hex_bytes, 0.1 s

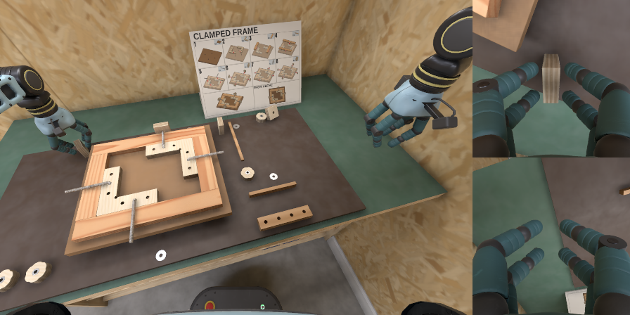R 343 331 320, 0 100 0, -100 0 -1, 17, tips 19 -17 131, 19 17 132, -19 16 131, -19 -16 131. L -511 473 422, 0 100 0, -75 0 -66, 27, tips 19 21 131, 19 -21 131, -19 -22 131, -19 21 131. Base. Head 0 52. Camera 529, 0 79 61, 100 0 0

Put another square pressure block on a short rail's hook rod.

800800800800800800D73800800800800800800800800800800800800800800800800800800C2C800800800800800800800800800800800800800800800800800
